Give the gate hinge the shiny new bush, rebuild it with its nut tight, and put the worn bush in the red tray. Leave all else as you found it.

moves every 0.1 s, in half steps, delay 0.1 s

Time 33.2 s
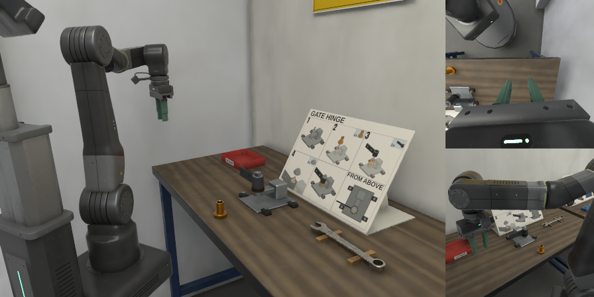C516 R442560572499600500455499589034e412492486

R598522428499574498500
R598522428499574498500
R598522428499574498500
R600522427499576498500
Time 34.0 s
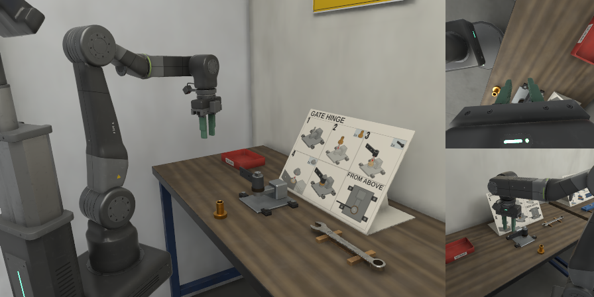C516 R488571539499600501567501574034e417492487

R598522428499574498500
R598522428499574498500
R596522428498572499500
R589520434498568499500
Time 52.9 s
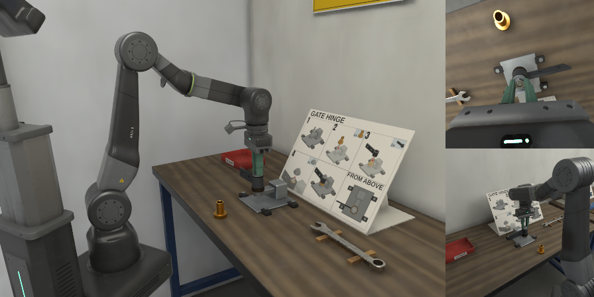C516 R522595515500600500461500592018e440496495

R498500499500388500500
R498500499500386500500
R498500499501386502500
R498500499500386500500
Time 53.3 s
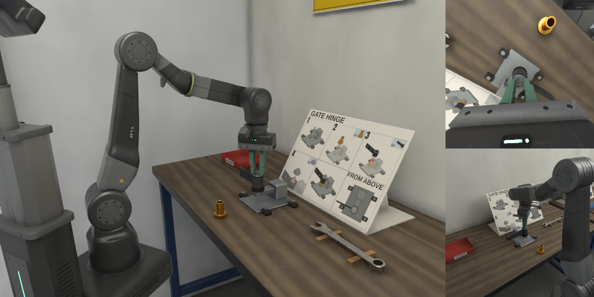C516 R522594515500600500405500531018e440496495

R498500499500386500500
R498500499500386500500
R498500499500386500500
R498500499500386500500
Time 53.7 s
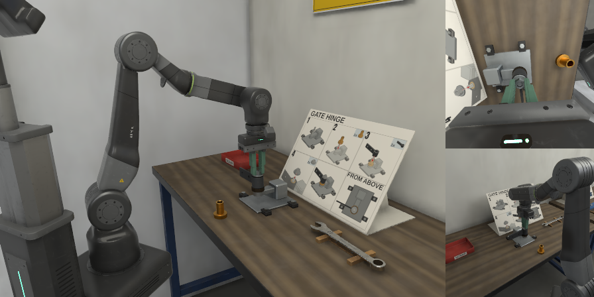C516 R522594515500600500414500449018e440496495

R498500499500390500500
R498500499500406500500
R498500499500426500500
R498500499500458500500
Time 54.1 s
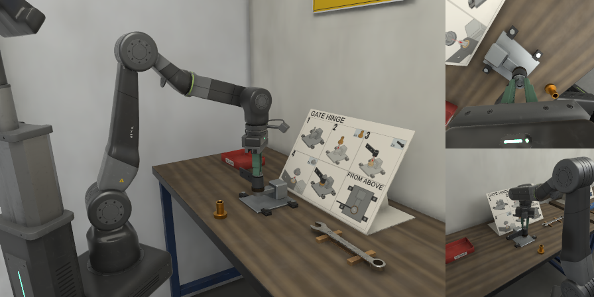C516 R522594515500600500473500404018e440496495

hold
hold
R498500501500500500519
hold
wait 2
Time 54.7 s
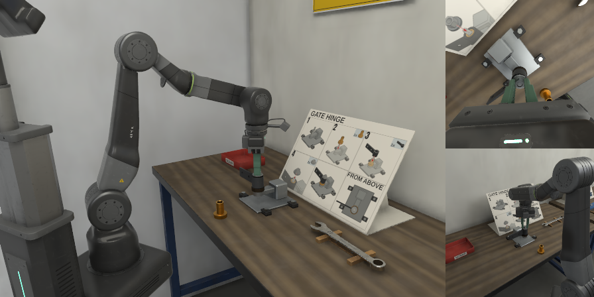C516 R522594515500600500485500401018e440496495

hold
hold
R498498499500504500500
R498498499500528500500
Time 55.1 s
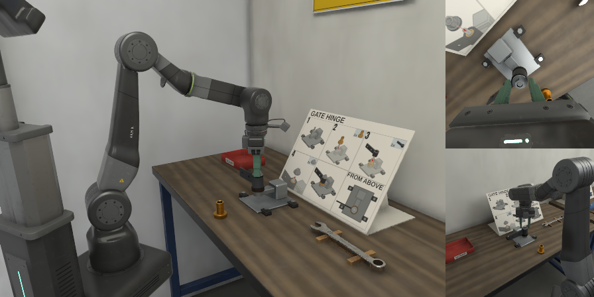C516 R522595515500600500484500401037e440496495

R500500500500556500500
R500500500500584500500
R498498501500602500500
R498498499500608500500
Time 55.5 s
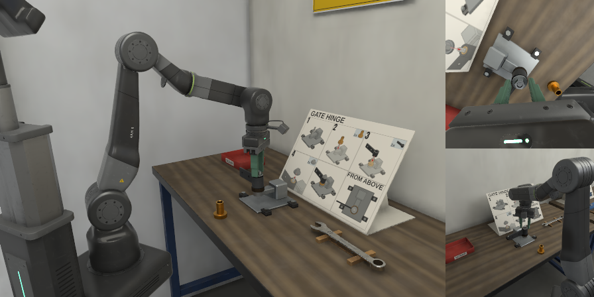C516 R522595515500600500448500415037e441497495

R498498499500610500500
R498500501500612500500
R498500501498612501500
R498498501498610501500
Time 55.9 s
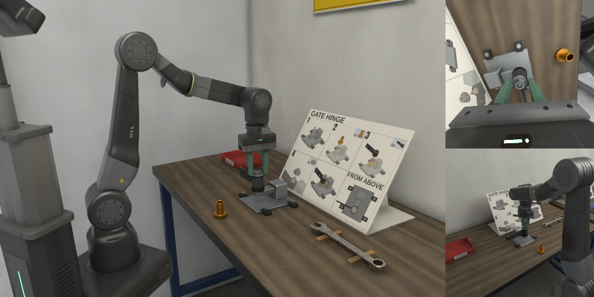C516 R522595515500600500400500491037e441497495

R498498501500610500500
R498498501500610500500
R498500499500612500500
R498500501500612500500
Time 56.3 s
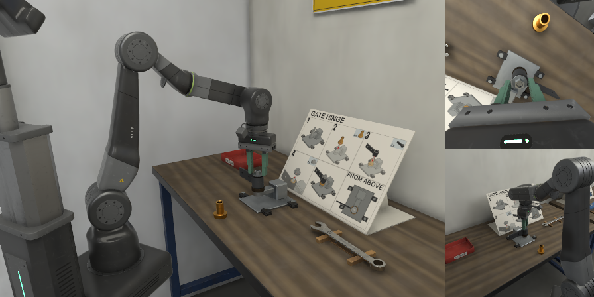C516 R522594515500600500426500568037e441496495

R498498501500610500500
R498498501500610500500
R498498499500610500500
R498500499500610500500
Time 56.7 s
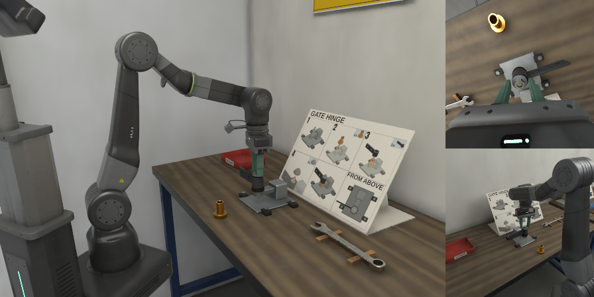C516 R522595515500600500501500600037e441496495

R498500501500612500500
R498498501500612500500
R498498501500610500500
R498498499500610500500
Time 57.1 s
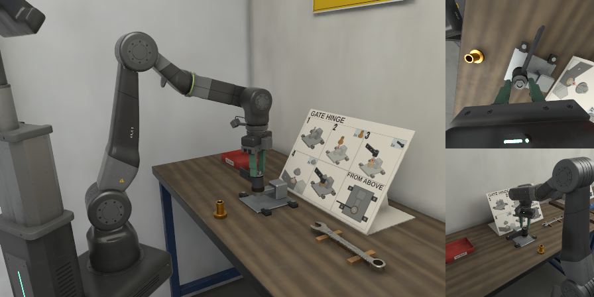C516 R522595515500600500568500573037e441496495

R498500501500612500500
R498500501500612500500
R498498501500608500500
R498498499500596500500
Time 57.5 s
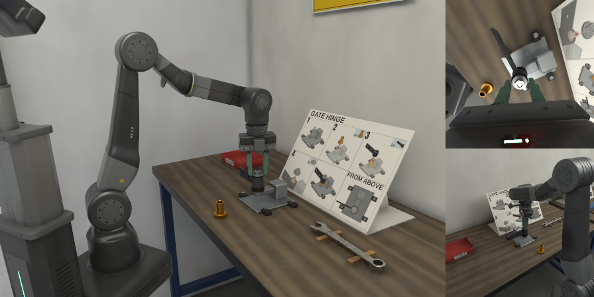C516 R522595515500600500599500488037e441496495

R498498499500580500500
R498500501498556501500
R498498501498532501472
R498498501500514500500
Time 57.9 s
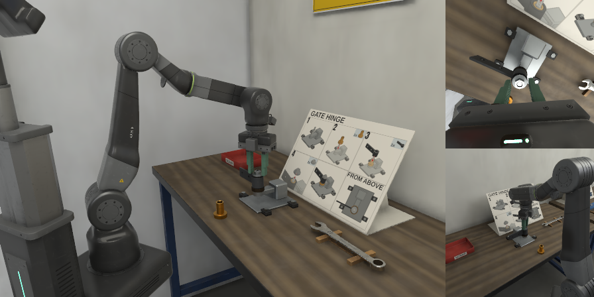C516 R522595515499600500580500440037e441497495

hold
hold
hold
hold
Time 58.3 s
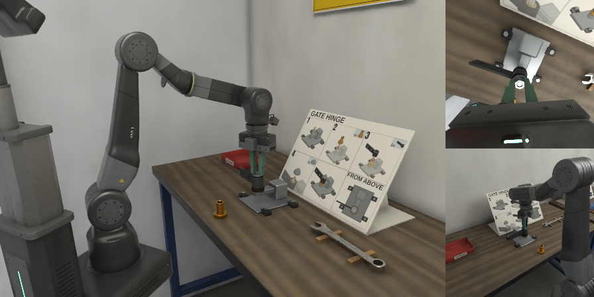C516 R522594515499600500578501437018e441497495

R498500501499494498500
R498500501499472498500
R498500501500442500500
R498500501500414500500
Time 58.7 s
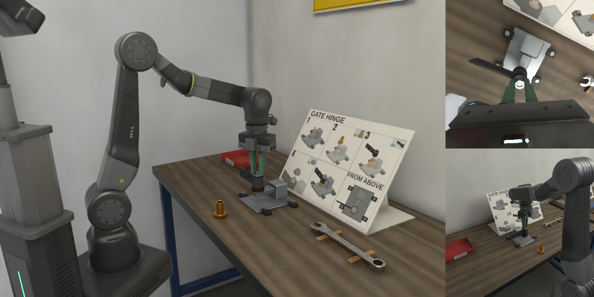C516 R522594515500600500586500449018e440496495

R498500501500396500500
R498500501500388500500
R498500501500386500500
R498500501500386500500
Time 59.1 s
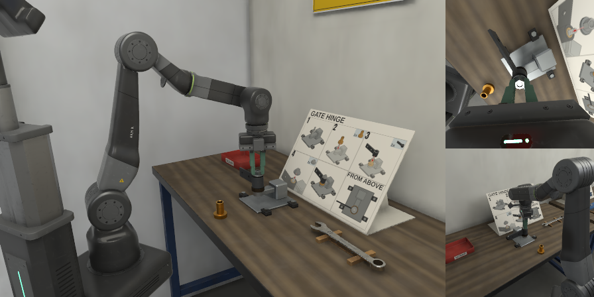C516 R522594515500600500599500514018e440496495

R498500501500388500500
R498500501500388500500
R498500501500386500500
R498500501500386500500
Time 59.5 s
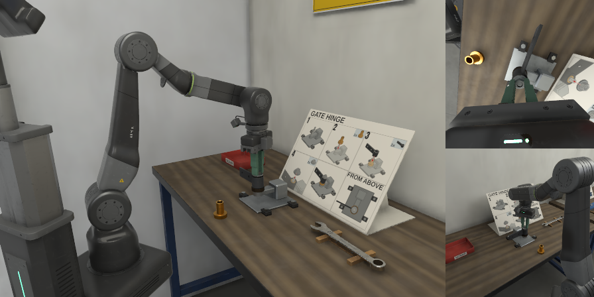C516 R522594515500600500545500589018e440496495

R498500499501386502500
R498500499501386502500
R498500499500386500500
R498500501500386500500
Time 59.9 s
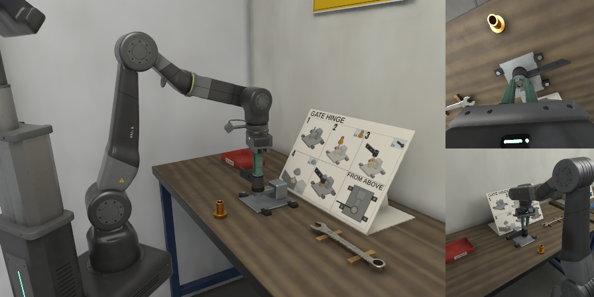C516 R522594515500600500472500596018e440496495

R498500501500386500500
R498500499500386500500
R498500499500386500500
R498500499500386500500
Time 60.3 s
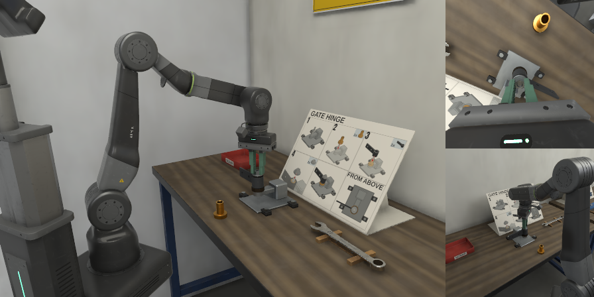C516 R522594515500600500409500541018e440496495

R498500499500386500500
R498500499500386500500
R498500499500386500500
R498500499500386500500
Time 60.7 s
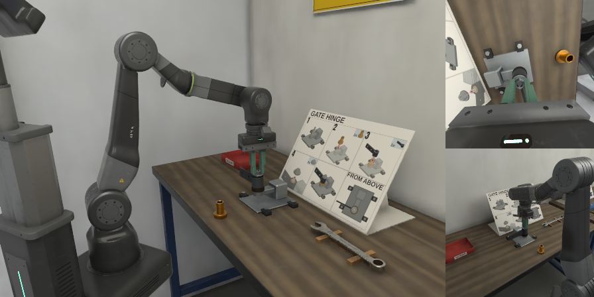C516 R522594515500600500409500458018e440496495

R498500499500390500500
R498500499500406500500
R498500499500428500500
R498500501500460500500
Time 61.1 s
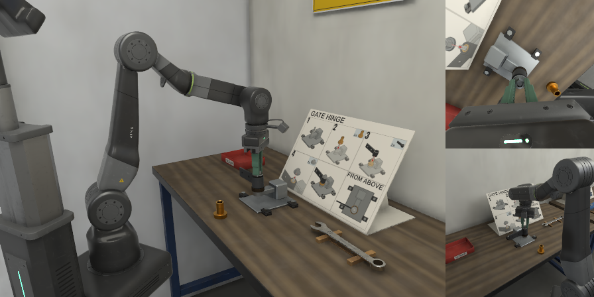C516 R522594515500600500467500406018e440496495

R498500501500486500500
hold
hold
R498500499500500500519
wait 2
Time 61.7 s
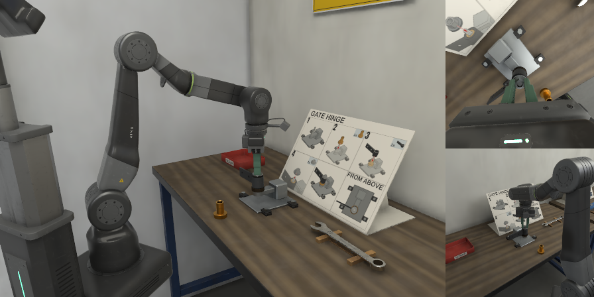C516 R522594515500600500485500401018e440496495

hold
hold
hold
R498498501500504500500
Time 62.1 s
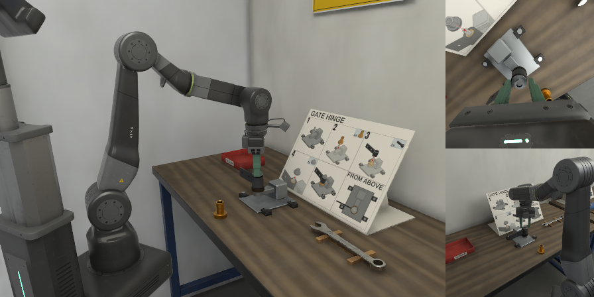C516 R522594514500600500485500401037e440496495

R498498501500528500500
R498500501500556500500
R498500501500582500500
R498498501500602500500
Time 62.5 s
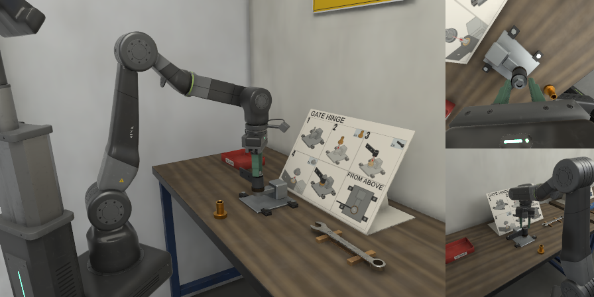C516 R522594515500600500464500407037e440496495

R498498501500610500500
R498498501500610500500
R498500499500610500500
R498500499500612500500
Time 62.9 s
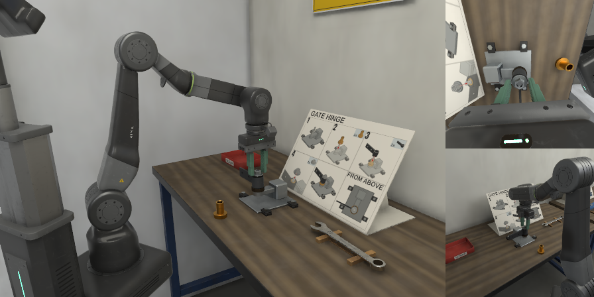C516 R522594515500600500408500460037e440496495

R498498501500612500500
R498498501500610500500
R498498501500610500500
R499498498500612500500
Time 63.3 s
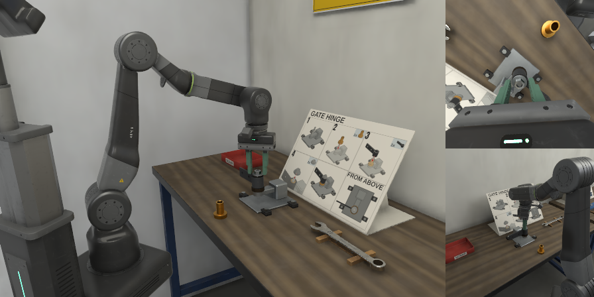C516 R522594515500600500414500551037e440496495

R500498500500612500500
R498500501500610500500
R496500501500610500500
R498498499500610500500
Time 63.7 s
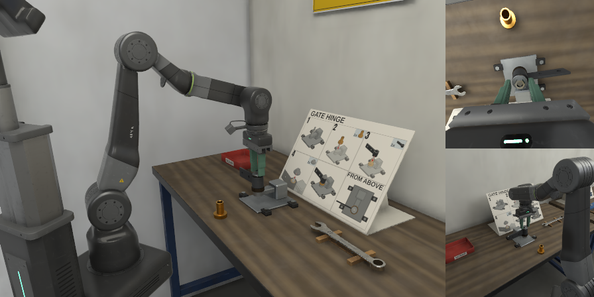C516 R522594515500600500470500596037e440496495

R498498499500610500500
R498500501500612500500
R498500501500612500500
R498498501500610500500
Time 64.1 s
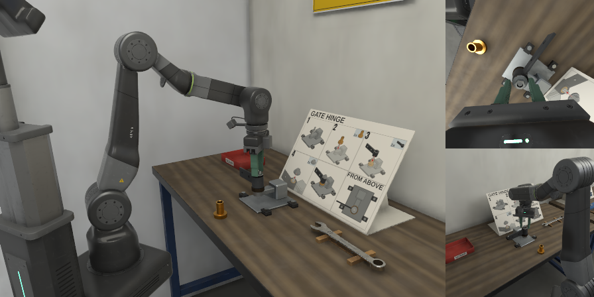C516 R522594515500600500560500580037e440496495

R498498501500610500500
R498498501500612500500
R498500499500612500500
R498500499500608500500
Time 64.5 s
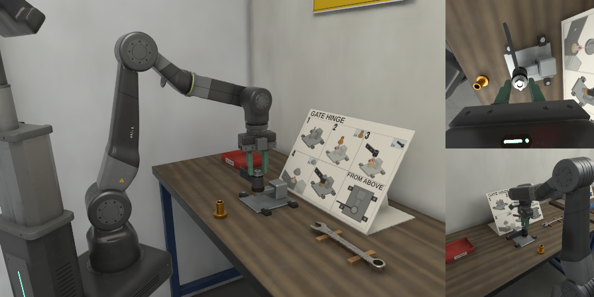C516 R522594515500600500598500519037e440496495

R498500501500596500500
R498498501499580498500
R498498501499556498500
R498498501500532500472
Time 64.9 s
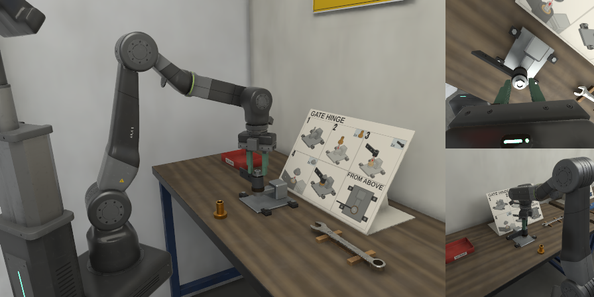C516 R522594515500600500584500445037e440496495

R498498501500514500500
hold
R498500499
hold
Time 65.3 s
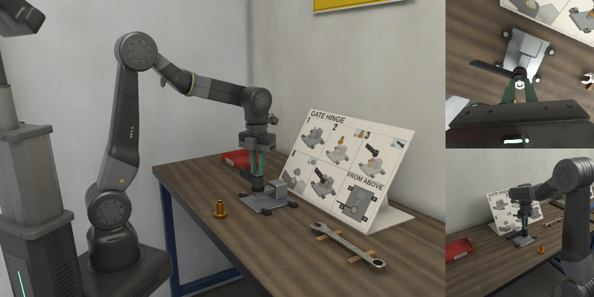C516 R522594515500600500578500437018e440496495

hold
R498500499500494500500
R498500499500470500500
R498500499500442500500
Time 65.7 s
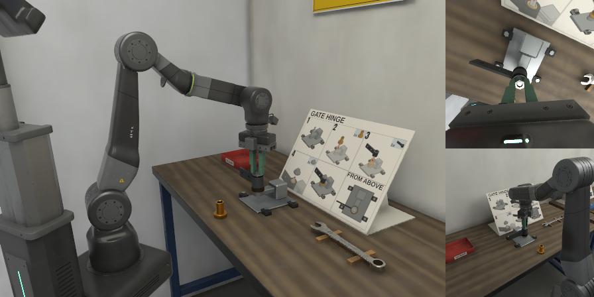C516 R522594515500600500581500441018e440496495

R498500499500416500500
R498500499500396500500
R498500499500388500500
R498500499500388500500
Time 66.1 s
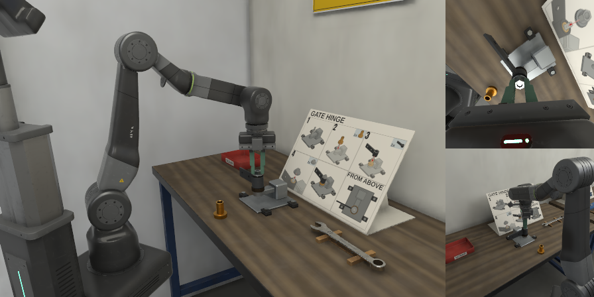C516 R522594515500600500599500514018e440496495

R498500499500386500500
R498500499500386500500
R498500499500386500500
R498500499500386500500
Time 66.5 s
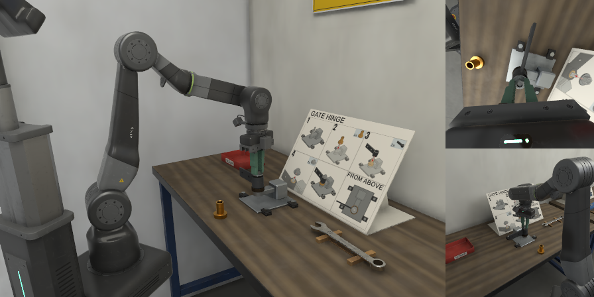C516 R522594515500600500554500584018e440496495

R498500499500386500500
R498500501500386500500
R498500501500386500500
R498500501500386500500
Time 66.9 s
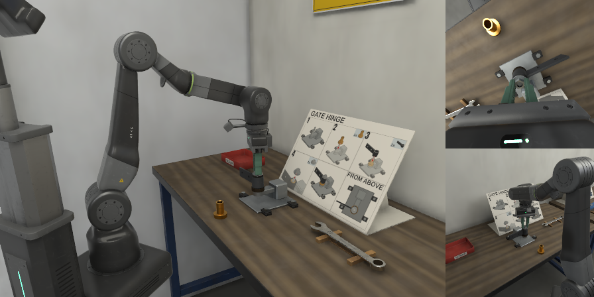C516 R522594515500600500482500598018e440496495

R498500499500386500500
R498500499500386500500
R498500501500388500500
R498500501500388500500
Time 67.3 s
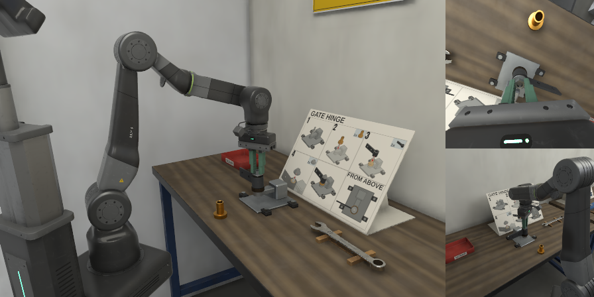C516 R522594515500600500409500541018e440496495

R498500501500386500500
R498500501500386500500
R498500501500386500500
R498500501500386500500
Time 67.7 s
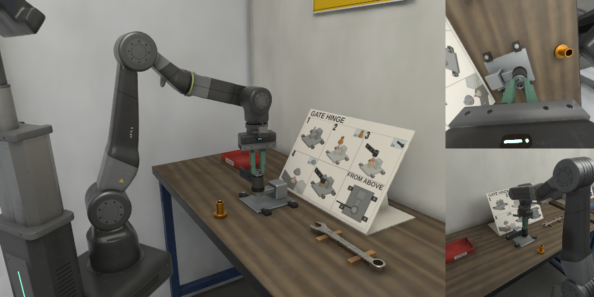C516 R522594515500600500409500458018e440496495

R498500501500386500500
R498500501500390500500
R498500499500406500500
R498500499500426500500
